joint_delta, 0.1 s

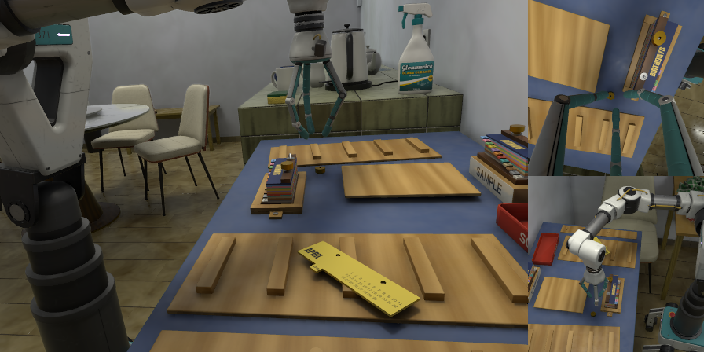R joints 104 -11 -90 64 -84 91 84, 490 257 906, 1 0 -100, -99 14 -1, 34, tips 0 -24 200, 21 12 200, -20 11 199. Torso joints 253. Camera 606 -539 1084, -27 91 -32, 96 26 -8

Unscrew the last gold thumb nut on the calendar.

R505585494623509495770501t500500500i500500500m500500500
